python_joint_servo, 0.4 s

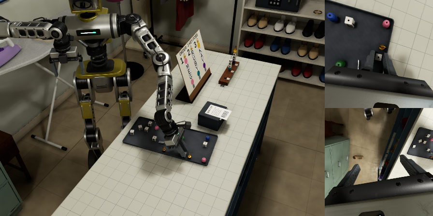R joints 118 29 -95 110 -64 90 -100, 357 -69 332, 0 0 -100, 0 100 0, 110. L joints 73 30 -99 38 -116 63 86, 611 428 30, 19 43 -88, 91 -41 0, 23. Torso joints 472. Base. Camera 1580 311 1113, -77 2 -64, 6 100 -4
right.servo_j([2.065, 0.508, -1.659, 1.922, -1.114, 1.571, -1.747])
right.gripper.move(0.110)
left.servo_j([1.269, 0.527, -1.722, 0.655, -2.020, 1.092, 1.503])
left.gripper.move(0.023)
torso.move(0.472)
base.move(0.000, 0.000, 0.000)

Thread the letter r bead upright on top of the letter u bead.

left.servo_j([1.261, 0.518, -1.721, 0.640, -2.019, 1.083, 1.502])
left.gripper.move(0.010)
